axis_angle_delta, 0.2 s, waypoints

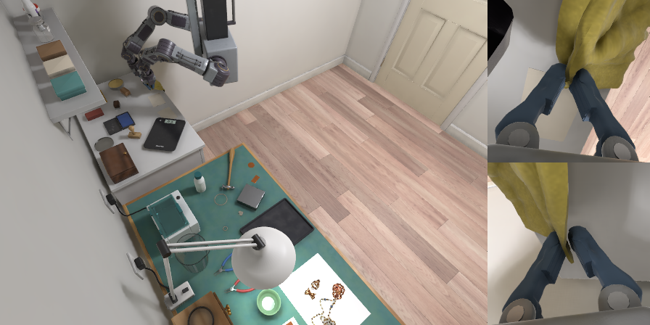R 449 -189 108, -17 -16 -97, 92 32 -22, 1. L 405 -64 107, 6 -19 -98, -94 -33 1, 2. Base. Camera 214 1382 1182, -15 -57 -81, -97 26 -1

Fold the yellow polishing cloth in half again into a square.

right position: 3.4 1.2 -1.0; rotation: -0.44 0.87 0.22 0.5; gripper: 0.0
left position: 3.4 1.2 -1.0; rotation: -0.14 -0.96 0.26 0.5; gripper: 0.5
base: 0.0 0.0 0.0
